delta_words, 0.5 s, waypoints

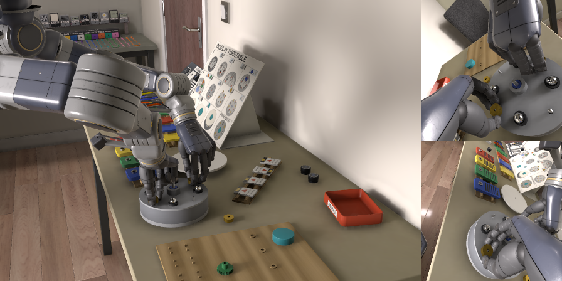R -141 532 1016, 0 100 0, 11 0 99, 16, tips 15 31 124, 24 64 125, 6 60 125, -10 41 63, -21 39 57. L -55 532 1118, -1 100 0, -53 0 85, 17, tips 14 -30 125, 25 -64 126, 6 -61 125, -10 -40 59, -21 -39 54. Base. Camera 596, -1 36 93, 100 2 0

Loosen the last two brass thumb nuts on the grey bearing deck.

R right 1 away 1 ccw 33 close 16t500511497i498492498m499495498r500501494l500501496 L down 1 ccw 10 close 15t502497499i499504499m501500500r500500507l500500506 B500500500
